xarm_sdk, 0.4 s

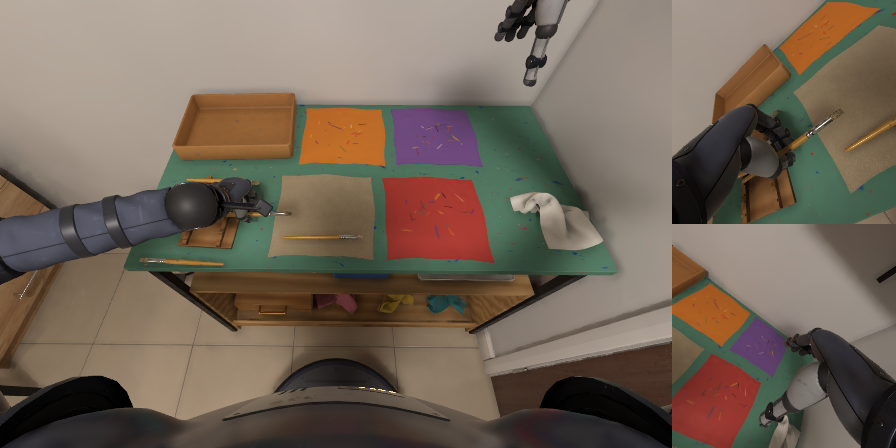R 552 -261 1177, 0 0 -100, 100 0 0, 96, tips 15 -12 123, 21 106 124, 4 106 125, -13 107 122, -28 104 102. L 488 198 855, 5 0 -100, -100 5 -5, 6, tips 15 -36 124, 23 -58 125, 6 -57 125, -10 -42 56, -22 -41 51. Base. Head 0 58. Camera 119 0 1404, 53 0 -85, 0 -100 0
right.set_servo_cartesian([551.8, -260.8, 1177.2, -180.0, 0.0, 90.0])
right.set_gripper_position(850)
right.move_thumb(14.9, -12.0, 123.1)
right.move_index(21.1, 105.6, 124.2)
right.move_middle(3.9, 106.3, 125.3)
right.move_ring(-12.5, 106.7, 121.6)
right.move_little(-28.2, 104.4, 102.2)
left.set_servo_cartesian([488.2, 198.5, 854.8, -177.0, 0.0, -92.6])
left.set_gripper_position(54)
left.move_thumb(15.3, -36.3, 124.1)
left.move_index(23.5, -57.8, 125.0)
left.move_middle(5.7, -57.0, 125.0)
left.move_ring(-10.4, -42.1, 56.3)
left.move_little(-21.8, -41.1, 51.1)
base.move(0.0, 0.0, 0.0)
head.move(0.1, 58.1)

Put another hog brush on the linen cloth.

right.set_servo_cartesian([551.9, -260.9, 1177.0, -180.0, 0.0, 90.0])
left.set_servo_cartesian([483.3, 120.1, 850.8, -179.0, -0.1, -91.7])
left.set_gripper_position(0)
left.move_thumb(16.2, -46.9, 120.8)
left.move_index(22.6, -52.8, 123.3)
left.move_middle(5.9, -52.4, 123.1)
left.move_ring(-10.7, -42.3, 56.0)
left.move_little(-21.3, -41.1, 51.0)
head.move(0.2, 58.0)
